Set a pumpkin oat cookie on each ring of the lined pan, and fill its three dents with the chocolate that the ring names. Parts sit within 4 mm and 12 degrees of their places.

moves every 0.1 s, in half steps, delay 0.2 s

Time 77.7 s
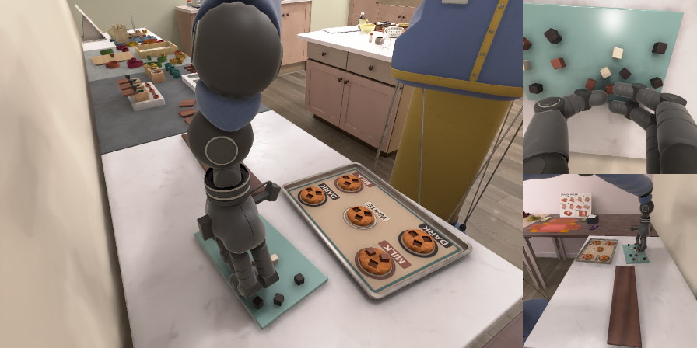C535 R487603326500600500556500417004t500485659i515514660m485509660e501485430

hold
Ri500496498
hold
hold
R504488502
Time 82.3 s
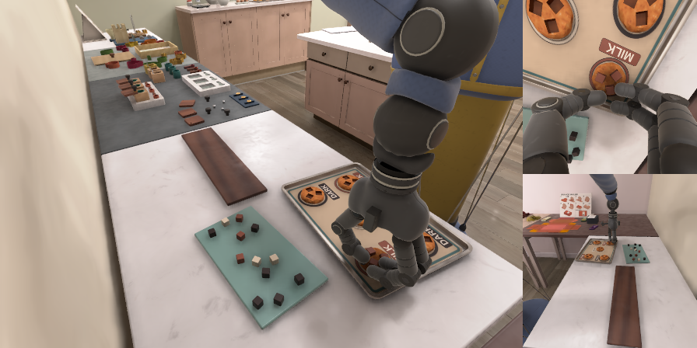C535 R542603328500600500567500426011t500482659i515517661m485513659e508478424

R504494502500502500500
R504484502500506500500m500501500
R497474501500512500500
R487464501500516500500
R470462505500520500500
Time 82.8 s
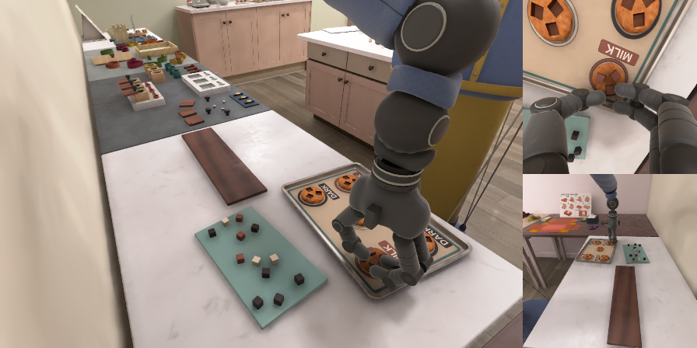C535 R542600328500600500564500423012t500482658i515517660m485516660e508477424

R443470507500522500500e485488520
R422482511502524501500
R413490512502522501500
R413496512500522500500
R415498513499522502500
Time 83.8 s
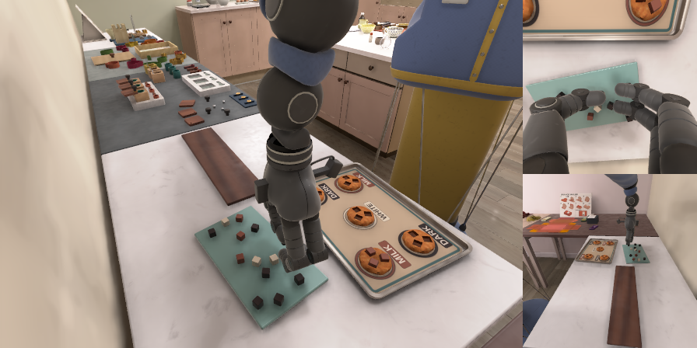C535 R503594332500600500530500404012t500482658i515517660m485516660e498476437

R425504510499522502500e494518504
R439510507499520502500
R461516506499518502500
R481518503501512503500
hold
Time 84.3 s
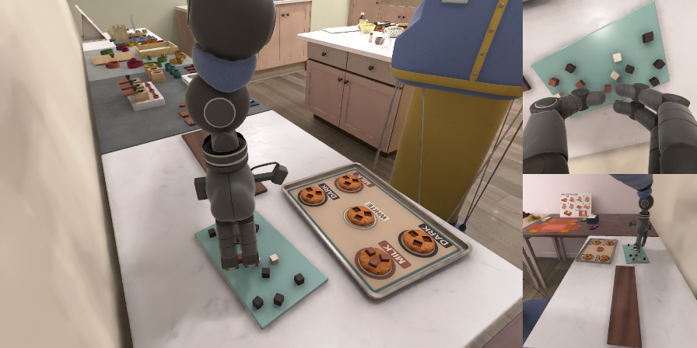C535 R485597334500600500511499401012t500482658i515517660m485516660e495480439

R503500499500502500500
hold
hold
R503506503
R504514506
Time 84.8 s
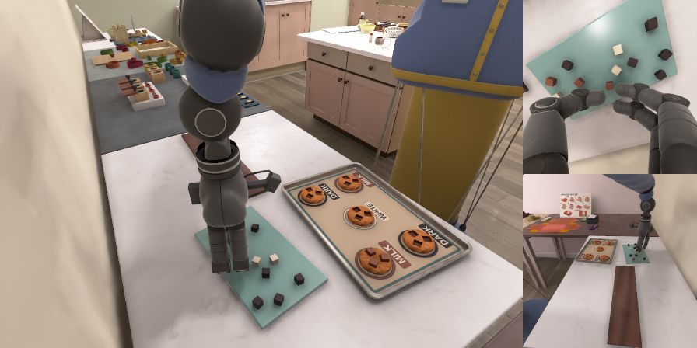C535 R484598335500600500508500400012t500482658i515517660m485516660e495481439

R503518503499502502500
R502514501
R504510502500500500500
R504506502
hold
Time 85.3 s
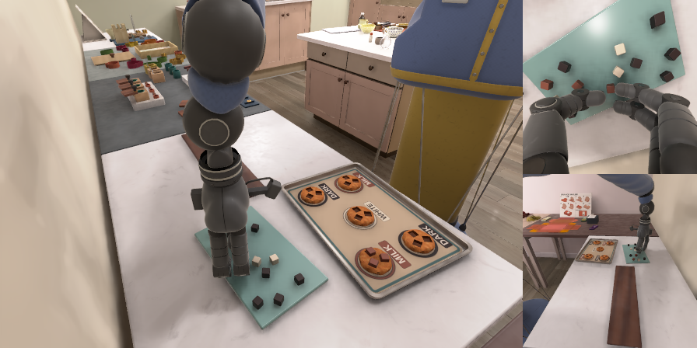C535 R484603335500600500507500400012t500482658i515517660m485516660e495484439

hold
Rt500504500i500496500m500496500
Rt500505500i500495500m500495500
Ri500495500
Rt500501500i500498500m500495500
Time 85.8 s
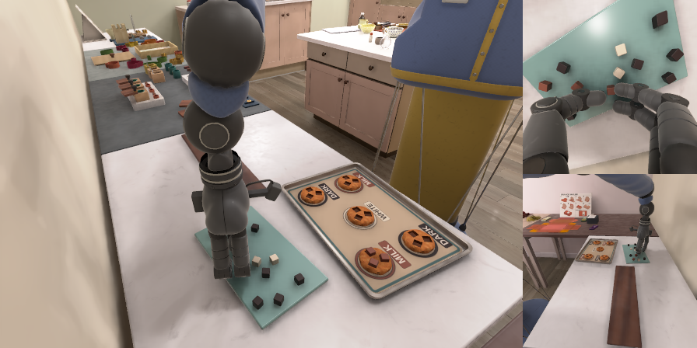C535 R484603335500600500507500400007t500485658i515514660m485514660e495484439

Rt500499500i500500499m500495500
Rt500500499i500499499m500499500
Rt500502499i500497499
Rt500504498i500496499m500500499
hold
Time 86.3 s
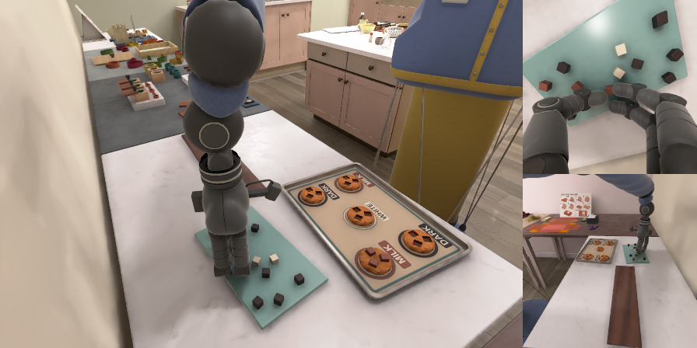C535 R484603335500600500507500400004t500485659i515513660m485509660e495484439

Ri500496498
hold
hold
R502488501i500495498
R504476502
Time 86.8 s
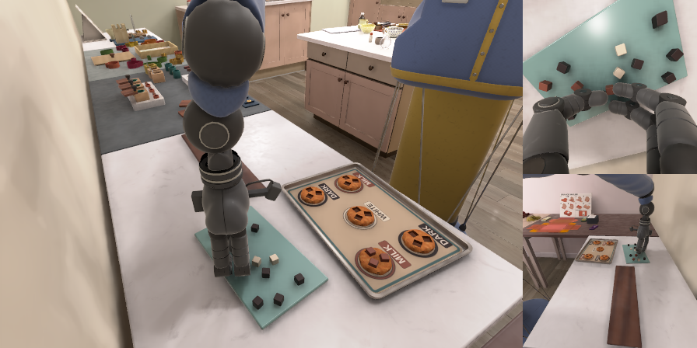C535 R484603335500600500507500400004t500485659i515514661m485509659e495484439

R506460502
R512454507500498500500
R532454526500496500500e492464520
R552464547502496501500e488448534
R569478563502496501500e482458544
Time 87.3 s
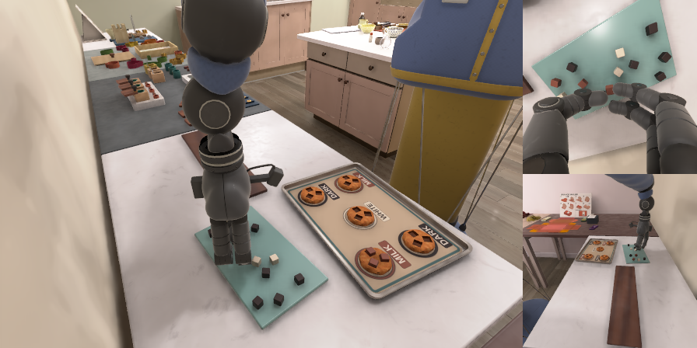C535 R487595337500600499509499400004t500485659i515514661m485509659e493478443

R580490569500496500500e478476549
R581496572501496498500
R581500572501494498500
R581498570e478502543
R583498571501496498500e482498538
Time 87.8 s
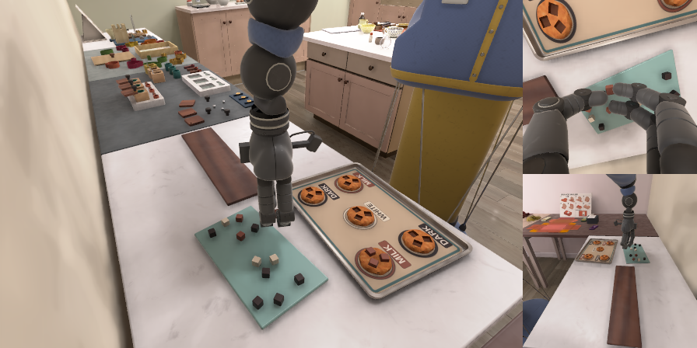C535 R505592355499600499513499401004t500485659i515514661m485509659e487470456

R583496571501496498500e486496533
R583498573503494499500
R581498572
R581500570501496498500e490504524
R583500571501494498500e492502520
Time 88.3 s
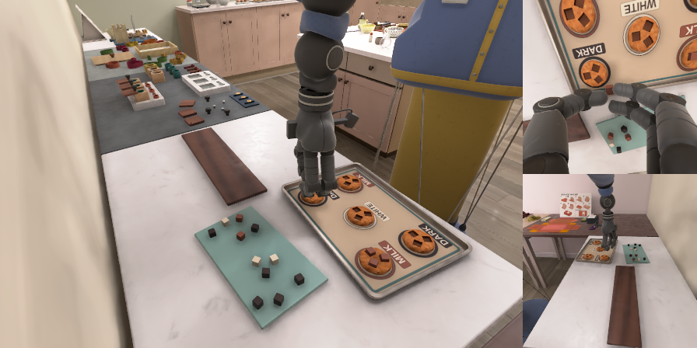C535 R526592374499600499517499401004t500485659i515514661m485509659e483469466

R581500570e493504517
R570510561503496499500e494512508
R556520547503496499500e495518502
R534524527503496499500
R518524514501496498500
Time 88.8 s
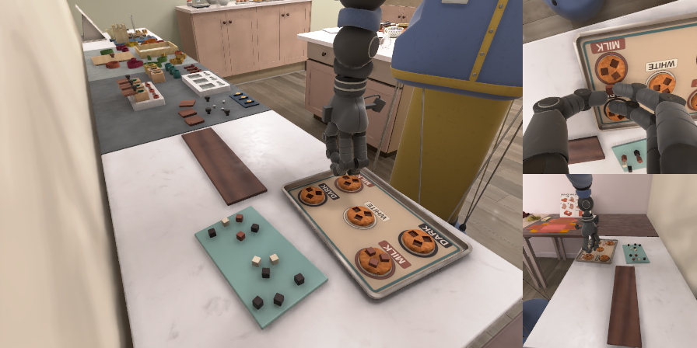C535 R544595390499600499521499402004t500485659i515514661m485509659e482470469

R507516505501498498500
hold
hold
hold
hold
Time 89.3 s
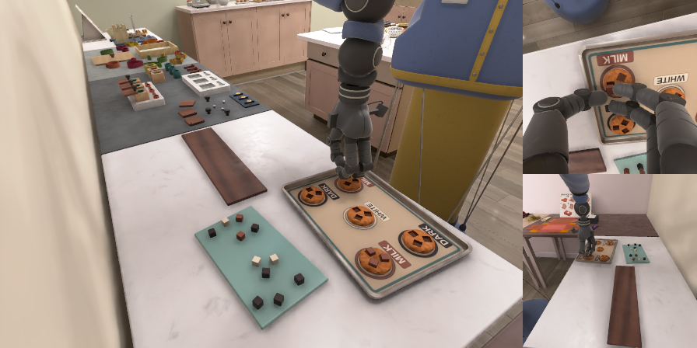C535 R546598392500600500522500402004t500485659i515514661m485509659e481472468

hold
R504502500500502500500
R504506500500504500500
R504510500500504500500t500503499i500494497
R504510500
R503508499
R502508501
